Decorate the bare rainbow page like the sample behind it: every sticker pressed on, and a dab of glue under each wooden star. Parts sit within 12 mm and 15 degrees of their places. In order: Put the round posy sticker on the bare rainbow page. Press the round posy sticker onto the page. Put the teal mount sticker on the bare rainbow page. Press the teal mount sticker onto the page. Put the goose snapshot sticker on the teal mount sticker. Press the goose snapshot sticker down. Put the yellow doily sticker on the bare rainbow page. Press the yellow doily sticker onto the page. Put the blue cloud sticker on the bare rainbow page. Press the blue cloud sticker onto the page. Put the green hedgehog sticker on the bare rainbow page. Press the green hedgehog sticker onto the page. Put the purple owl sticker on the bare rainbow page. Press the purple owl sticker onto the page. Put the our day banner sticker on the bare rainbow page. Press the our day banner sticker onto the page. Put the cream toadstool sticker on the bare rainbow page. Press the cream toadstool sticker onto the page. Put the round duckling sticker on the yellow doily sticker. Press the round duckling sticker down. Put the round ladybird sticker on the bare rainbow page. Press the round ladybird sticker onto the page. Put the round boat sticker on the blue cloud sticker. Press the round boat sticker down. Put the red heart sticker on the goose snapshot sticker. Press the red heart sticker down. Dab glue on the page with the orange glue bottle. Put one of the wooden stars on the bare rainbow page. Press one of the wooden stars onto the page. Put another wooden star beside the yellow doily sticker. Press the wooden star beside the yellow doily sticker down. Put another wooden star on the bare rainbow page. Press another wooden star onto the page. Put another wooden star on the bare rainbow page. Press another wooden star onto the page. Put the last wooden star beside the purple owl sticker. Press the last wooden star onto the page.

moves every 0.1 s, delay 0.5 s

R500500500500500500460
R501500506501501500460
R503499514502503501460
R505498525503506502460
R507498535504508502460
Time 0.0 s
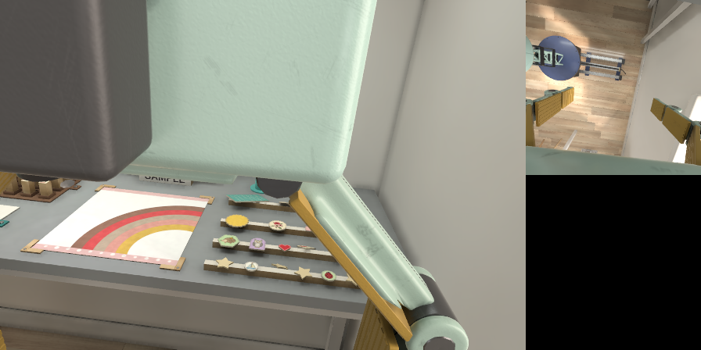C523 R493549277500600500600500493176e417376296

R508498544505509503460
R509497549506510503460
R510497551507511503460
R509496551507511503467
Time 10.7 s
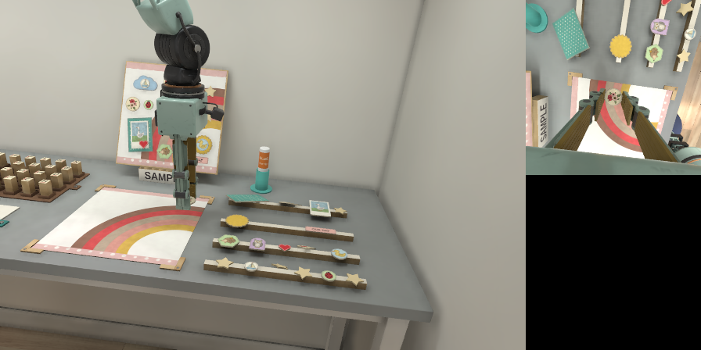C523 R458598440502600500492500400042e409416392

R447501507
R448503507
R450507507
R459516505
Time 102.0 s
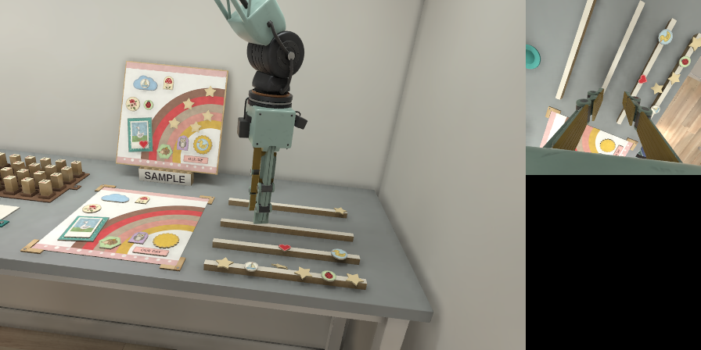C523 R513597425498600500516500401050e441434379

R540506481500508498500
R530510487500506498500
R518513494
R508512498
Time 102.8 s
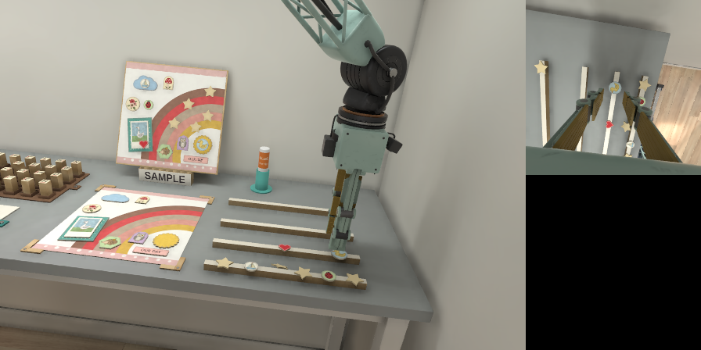C523 R552600409498600501491500400050e461453370

R500508501500502499500
R500515501500503500500
R500514500500502500500
R500507500
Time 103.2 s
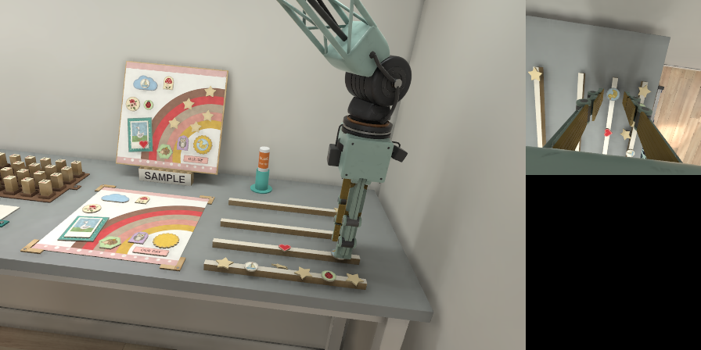C523 R553602409499600500491500400050e462454370

R499501500
hold
R500500500
R500500500500500500481
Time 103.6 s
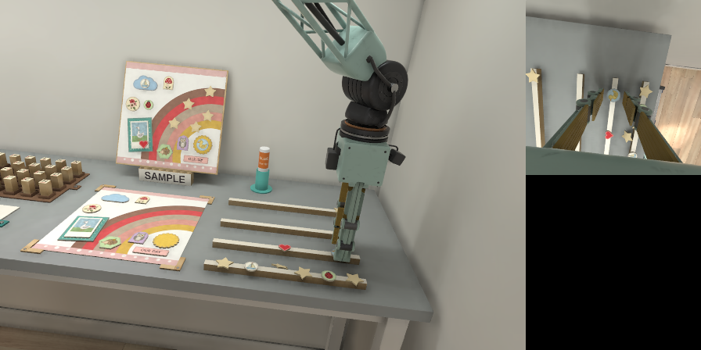C523 R553606409500600500488500401050e463456371

hold
R500500500
hold
hold
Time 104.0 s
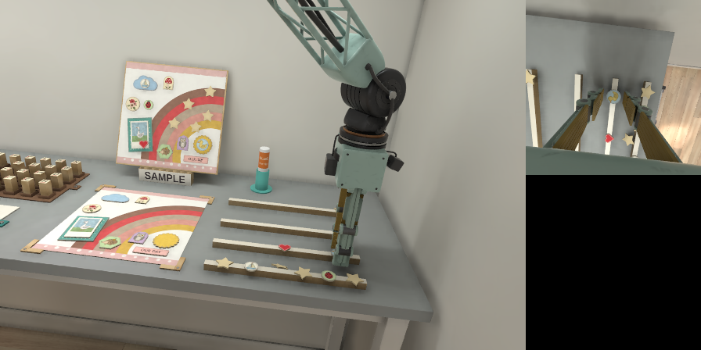C523 R553607409500600500488500401050e463456371

hold
hold
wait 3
R500500500500500500496
hold
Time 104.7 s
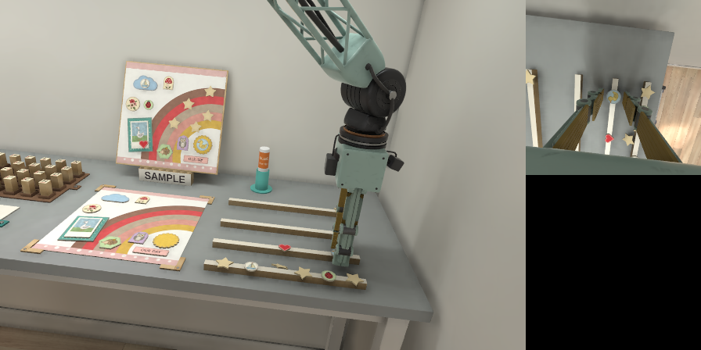C523 R553607409500600500488500401038e463456371

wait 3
R500491500
R498482500
R488478501
R476482503
R461487504
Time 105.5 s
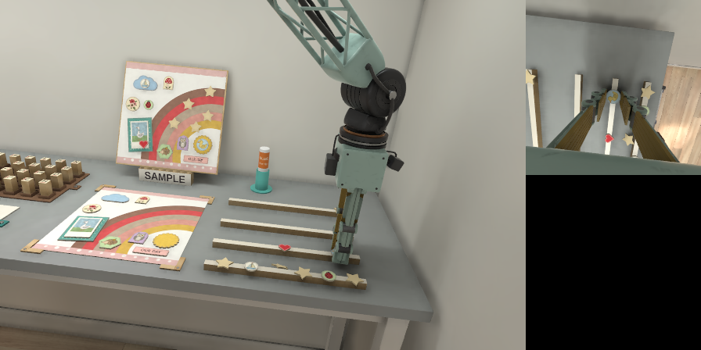C523 R553607409500600500488500401035e463456371

R451493505499499501500
R446498505
R446499506
R446499505
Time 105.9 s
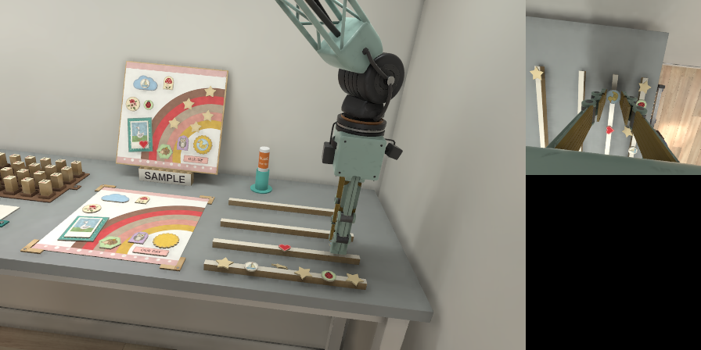C523 R548600409501600501488501401035e458448370

R446500505500499503500
R446500505
R446500506
R445500506499499502500
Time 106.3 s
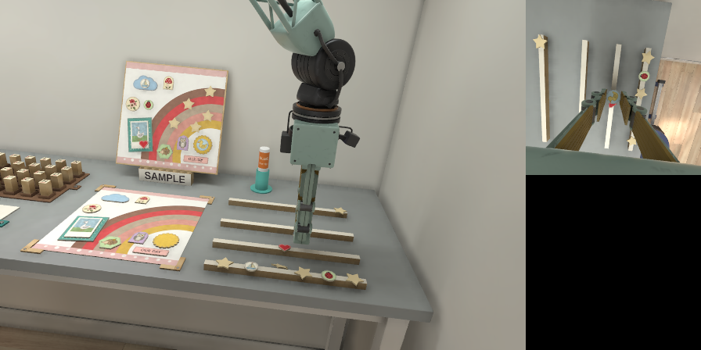C523 R525598411502600500489501401035e445434372

R446500506
R447500505
R447500505
R446502506500499503500
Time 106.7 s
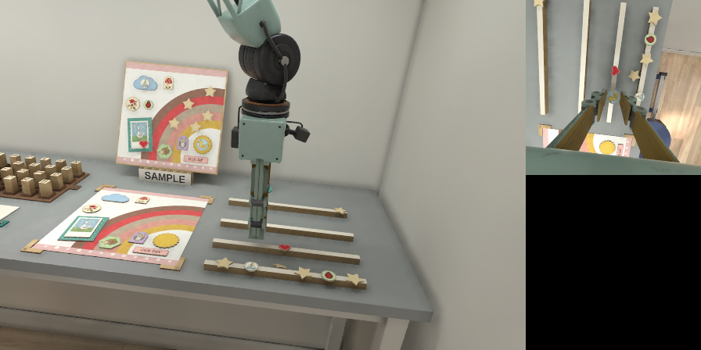C523 R501598412502600501490501401035e433423373

R448506506
R458514505
R469521503
R483522502
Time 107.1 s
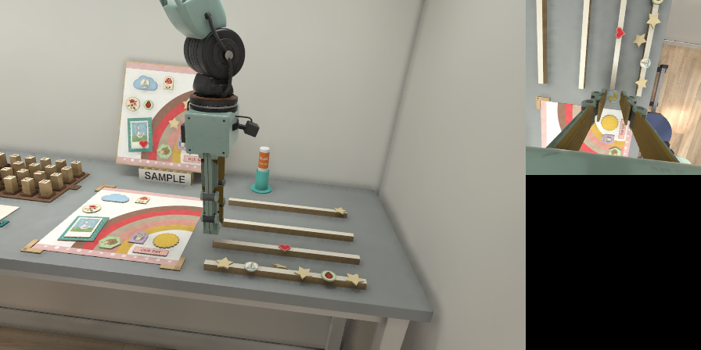C523 R477598414502600500491500400035e421415376

R494518501
R499512500
R500507500500500500510
R500502500500500500508
